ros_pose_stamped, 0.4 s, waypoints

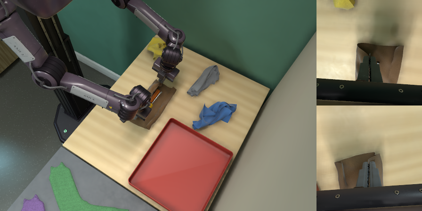R 438 -84 858, -18 0 -98, -98 0 18, 2. L 439 137 866, -19 0 -98, 98 -1 -19, 2. Base. Camera 799 -510 1957, -24 42 -88, 85 53 2
right_pose: {position: {x: 0.4380, y: -0.0840, z: 0.8582}, orientation: {x: 0.704, y: -0.704, z: -0.067, w: 0.063}}
right_gripper: {position: 0.0020}
left_pose: {position: {x: 0.4389, y: 0.1369, z: 0.8659}, orientation: {x: -0.707, y: -0.701, z: 0.065, w: 0.066}}
left_gripper: {position: 0.0018}
base: {forward: 0.0000, left: 0.0000, turn_left: 0.000}

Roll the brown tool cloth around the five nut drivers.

right_pose: {position: {x: 0.4459, y: -0.0842, z: 0.8513}, orientation: {x: 0.703, y: -0.703, z: -0.077, w: 0.077}}
right_gripper: {position: 0.0000}
left_pose: {position: {x: 0.4490, y: 0.1359, z: 0.8555}, orientation: {x: -0.705, y: -0.700, z: 0.077, w: 0.077}}
left_gripper: {position: 0.0026}
base: {forward: -0.0001, left: -0.0001, turn_left: 0.000}
